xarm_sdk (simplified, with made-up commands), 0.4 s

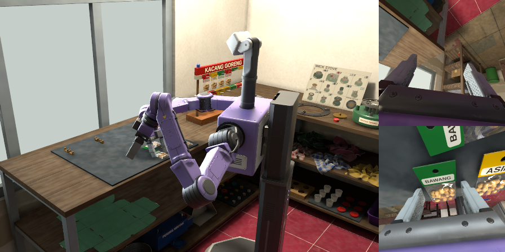R 492 -11 788, -41 13 -91, -30 -96 0, 73. L 356 445 1031, 47 17 -87, -34 94 0, 94. Base. Camera -320 1494 1621, 37 -85 -37, -92 -40 1
right.set_servo_cartesian([492.3, -10.5, 788.2, -179.9, 25.2, -17.1])
right.set_gripper_position(661)
left.set_servo_cartesian([355.6, 444.6, 1031.3, -180.0, 30.0, -159.9])
left.set_gripper_position(850)
base.move(0.0, 0.0, 0.0)

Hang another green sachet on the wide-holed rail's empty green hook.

right.set_servo_cartesian([492.4, -10.3, 788.1, -180.0, 24.7, -17.2])
right.set_gripper_position(435)
left.set_servo_cartesian([355.6, 444.4, 1031.3, -180.0, 30.0, -159.9])
